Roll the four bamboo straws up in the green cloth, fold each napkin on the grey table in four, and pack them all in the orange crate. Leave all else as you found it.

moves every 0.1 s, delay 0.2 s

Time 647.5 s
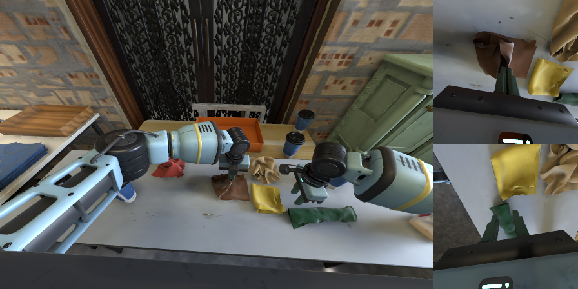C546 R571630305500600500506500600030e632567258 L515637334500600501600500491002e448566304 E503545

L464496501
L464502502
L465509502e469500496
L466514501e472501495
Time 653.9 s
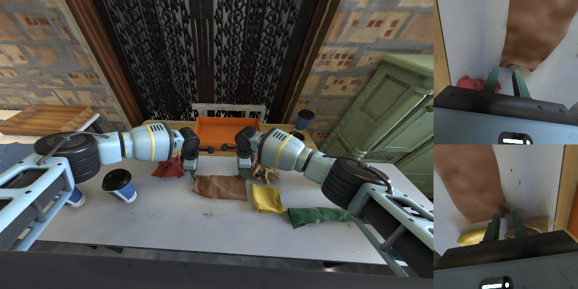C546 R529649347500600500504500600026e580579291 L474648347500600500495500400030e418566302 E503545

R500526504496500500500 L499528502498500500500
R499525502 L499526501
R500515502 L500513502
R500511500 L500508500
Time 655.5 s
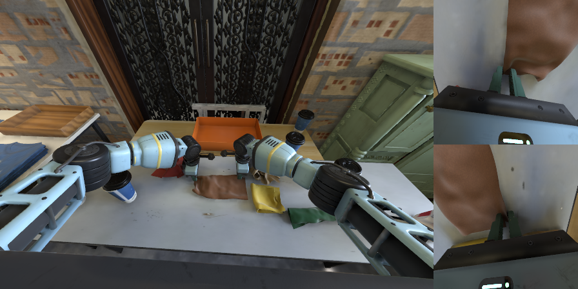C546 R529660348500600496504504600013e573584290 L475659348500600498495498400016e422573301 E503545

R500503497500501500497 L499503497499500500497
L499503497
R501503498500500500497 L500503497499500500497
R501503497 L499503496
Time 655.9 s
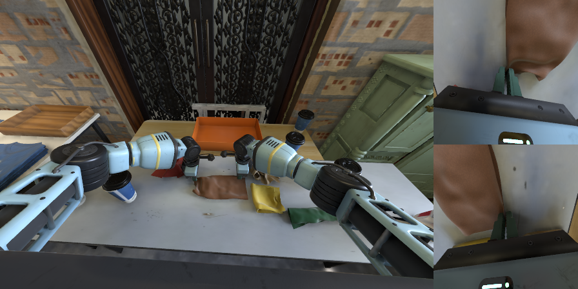C546 R528660347500600497505503600005e574584290 L474659346500600498495498400007e421573301 E503545

R501503497 L499503496
R501503497
R501503497 L500503497
hold
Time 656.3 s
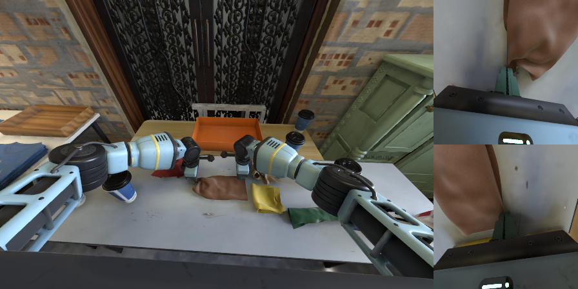C546 R528660346500600497504503600002e575584290 L474659345500600498495498400002e420573301 E503545

L499503498
hold
hold
R500493497501500500500 L499493498500499500500
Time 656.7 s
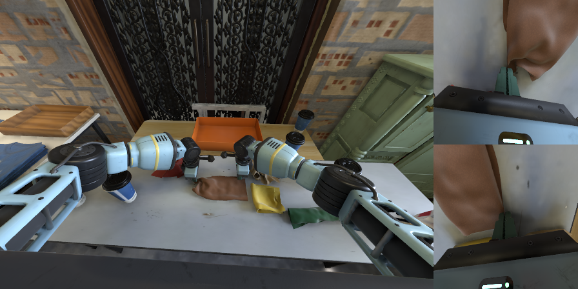C546 R528660346500600497504503600002e576584290 L474659345500600498495498400002e420573301 E503545

R500483495 L499484496501499500500e491487502
R500476496502500500500 L500477497502500500500
R500476496502500500500 L500477496
R500474494 L498475496
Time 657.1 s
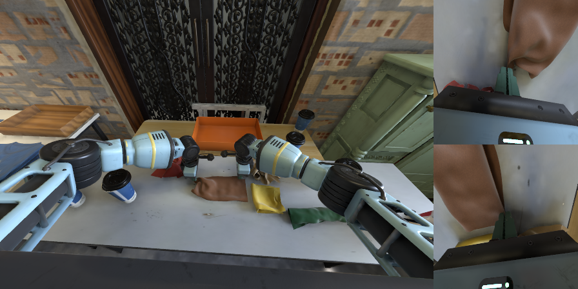C546 R528657344500600498505502600002e579583289 L474655344500600499496499400002e417570301 E503545

R499471492e513486503 L498472495500500500500
R499469492 L498470494
R499470491 L498469494
R499470491 L498469495e491481500
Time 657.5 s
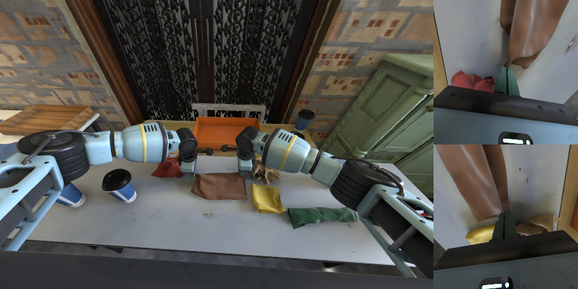C546 R528643341500600500505500600002e585578290 L474643341500600500496500400002e413564301 E503545

R499472492 L498473495
R500482496 L499483497
R500495498
hold
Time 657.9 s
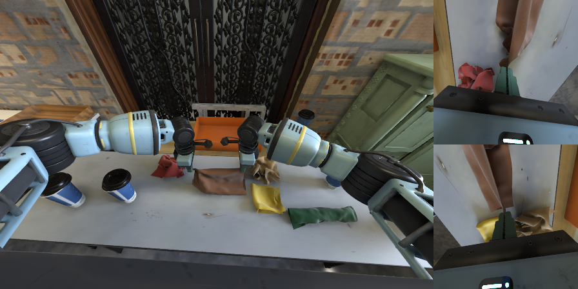C546 R528631338500600500505500600002e589573290 L473630339500600500496500400002e408557301 E503545

L500501500
hold
hold
hold
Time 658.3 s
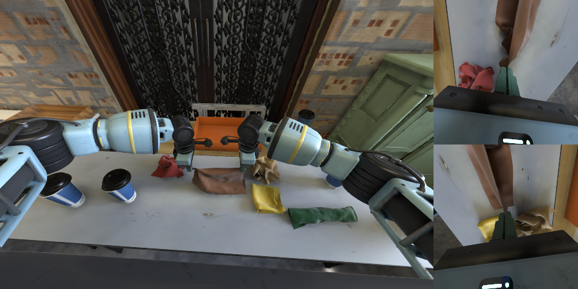C546 R528630337500600500505500600002e589573290 L473629339500600500496500400002e408556301 E503545

L499501499
hold
hold
hold
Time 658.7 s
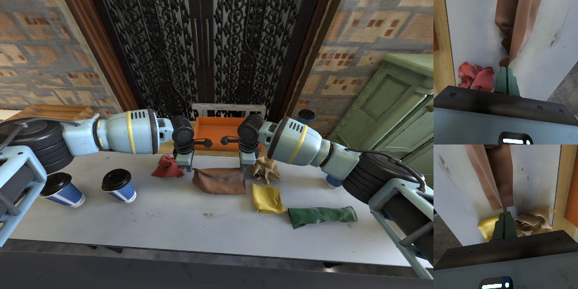C546 R528630337500600500505500600002e589573290 L473630339500600500496500400002e408556301 E503545

R500487503 L499487505
R499473505 L498474509
R499467506 L497467511500501500500
R499470505500501499500 L497470510
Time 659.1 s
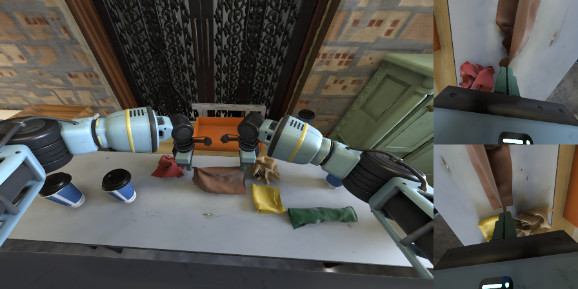C546 R528626338500600500505500600002e589572291 L473626340500600500496500400002e408555301 E503545

R500469506e498481505 L497469511
R500469506500501500500 L497470511
R500471507 L498471511e504483501
R500474508 L498474510
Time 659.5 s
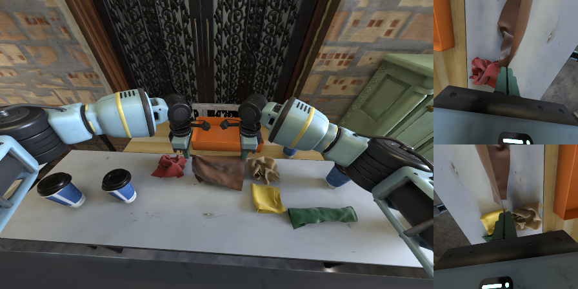C546 R527613341500600500506500600002e588565293 L472612344501600500494500400002e408549301 E503545

R500475509 L497475510
R500476509 L497477510
R500475510 L497475511500500501500
R501477509 L498477510
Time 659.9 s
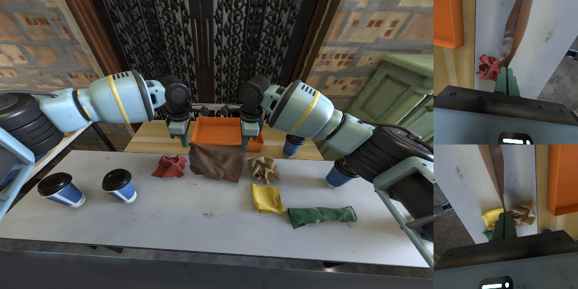C546 R527601345500600500506500600002e586558295 L471601349501600500494500400002e409543302 E503545

R501486505 L498486506
hold
hold
hold
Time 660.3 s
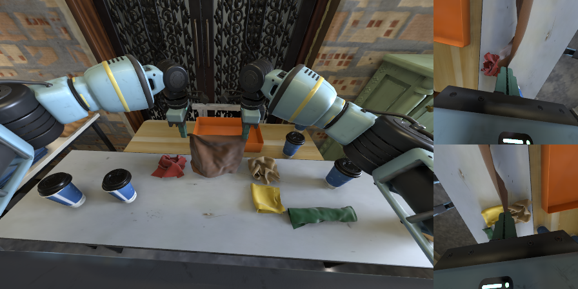C546 R526593348500600500506500600002e583553296 L471593352500600499494499400002e411540302 E503545

hold
hold
hold
hold
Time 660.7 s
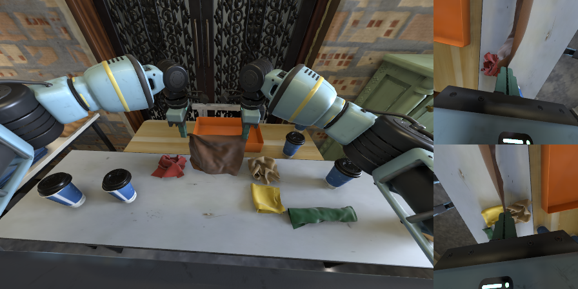C546 R526593347500600500506500600002e583553296 L471593352500600499494500400002e411540302 E503545

hold
hold
hold
hold
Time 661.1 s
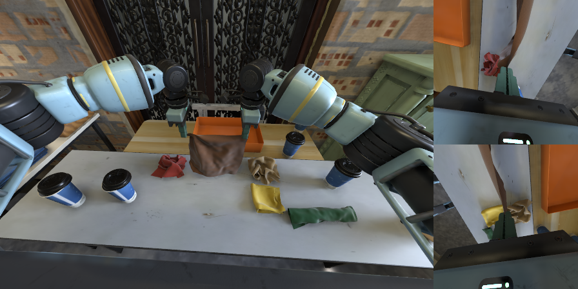C546 R526593348500600500506500600002e583553296 L471593352500600500494500400002e411540302 E503545

hold
hold
hold
hold
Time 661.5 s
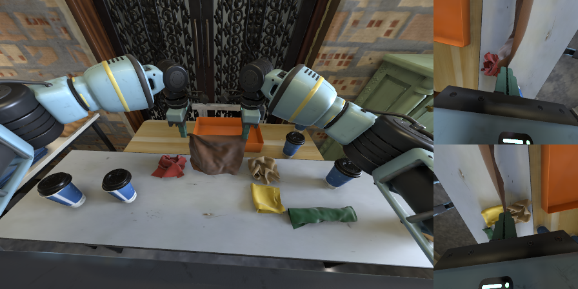C546 R526593348500600500506500600002e583553296 L471593352500600500494500400002e411540302 E503545

hold
hold
hold
hold
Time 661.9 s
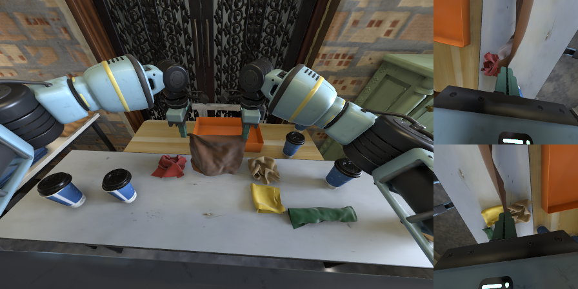C546 R526593348500600500506500600002e583553296 L471593352500600500494500400002e411540302 E503545

hold
hold
hold
hold
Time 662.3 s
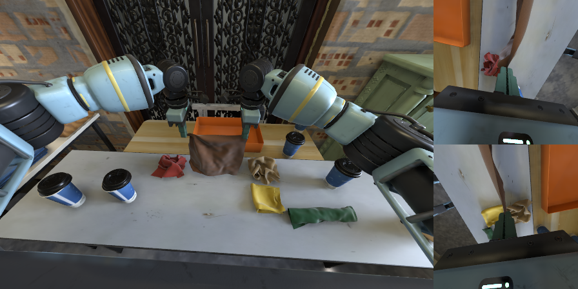C546 R526593348500600500506500600002e583553296 L471593352500600500494500400002e411540302 E503545

hold
hold
hold
hold
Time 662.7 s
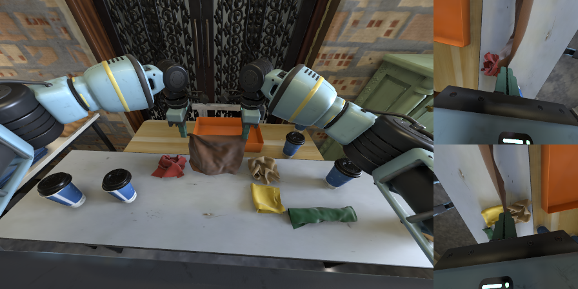C546 R526593348500600500506500600002e583553296 L471593352500600500494500400002e411540302 E503545

hold
hold
hold
hold
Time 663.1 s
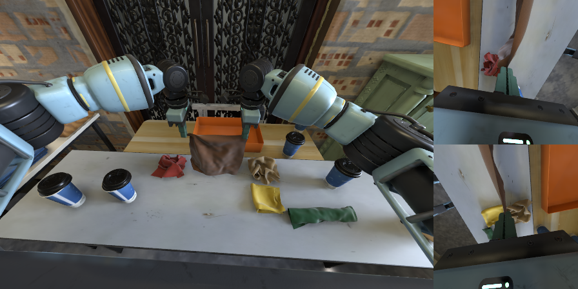C546 R526593348500600500506500600002e583553296 L471593352500600500494500400002e411540302 E503545

R501505506 L499504505
R500509510 L499508510
R498511512 L499511512
R498511510 L500511510
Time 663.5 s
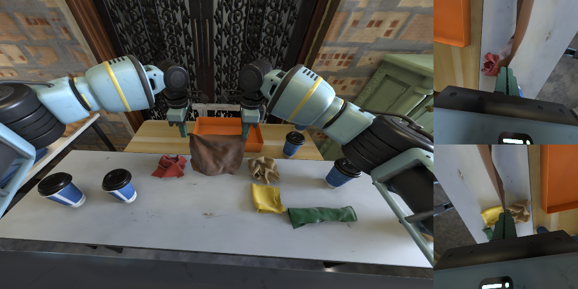C546 R526594349500600500506500600002e582553297 L471594353500600500494500400002e412540303 E503545

R499512502 L500512501
R500514492 L500513492
R500514487 L500514487e490503497
R500515486 L500515485e490502497
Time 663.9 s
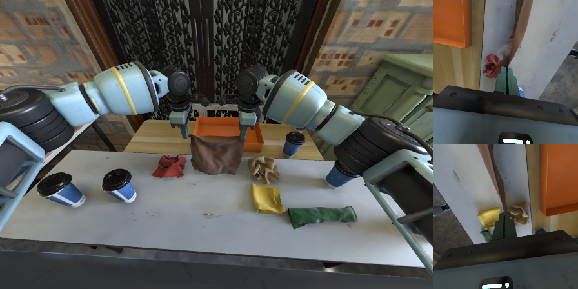C546 R526599351500600500506500600002e579555297 L471599355500600499494499400002e414542303 E503545

R500517482 L500517482
R500518479 L499518478
R500520477e514511494 L499520475
R500519476 L499519476
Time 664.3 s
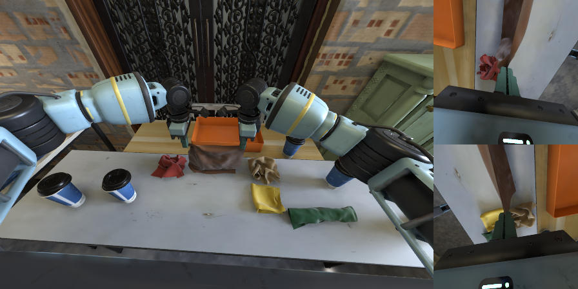C546 R525606344500600501506499600002e584560295 L471605348500600500494500400002e410544302 E503545

R499519476 L500519476
R500520476 L500519476
R500518477 L499517476
R500516477 L499516476
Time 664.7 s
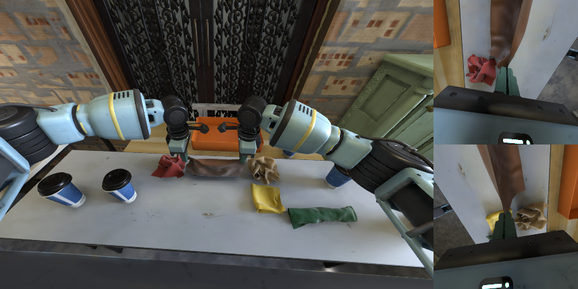C546 R525614334500600500506500600002e590565293 L470614338500600500494500400002e405548300 E503545

R499515477 L499515477500501499500e492504496
R499515477 L499515477
R499515478 L500514477
R500516478 L499514477
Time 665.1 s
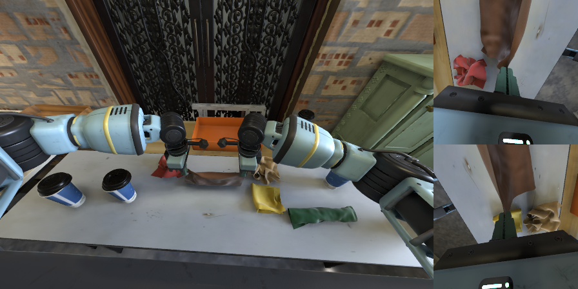C546 R525621324500600500506500600002e594570290 L470621328500600500494500400002e400551298 E503545

R499514479500500499500 L499513478
R499511480 L499512479
R499510481 L499510481
R499511481e505505496 L499509481
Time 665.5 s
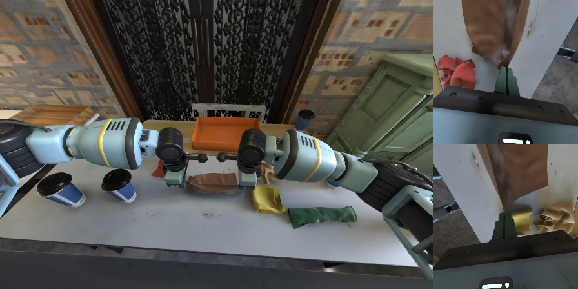C546 R524627315500600500506500600002e596575287 L469626319500600500494500400002e397554297 E503545

R499511481 L499510481
R499509483 L499510482
R499506489 L499506489499500500500
hold
